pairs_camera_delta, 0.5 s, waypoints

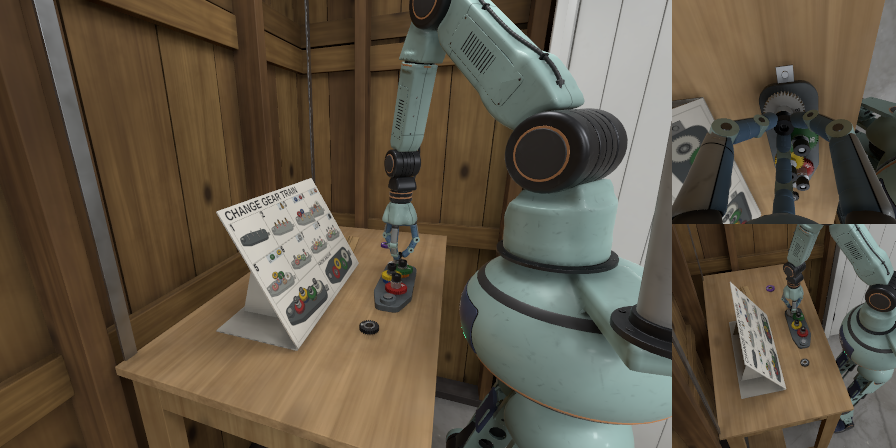R 177 82 890, 2 96 29, 55 23 -80, 17, tips 0 -17 145, 15 8 146, -14 8 146. Base. Camera 404, -2 -96 -29

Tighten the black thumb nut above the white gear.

position x=+0 y=-1 z=+0 rotation rx=+0.3 ry=+2.1 rz=+0.4 grip=+5 thumb thumb_x=+0 thumb_y=-4 thumb_z=+0 index index_x=+3 index_y=+1 index_z=+0 middle middle_x=-3 middle_y=+1 middle_z=+0 | base forward=+0 left=+0 turn_left=+0.0
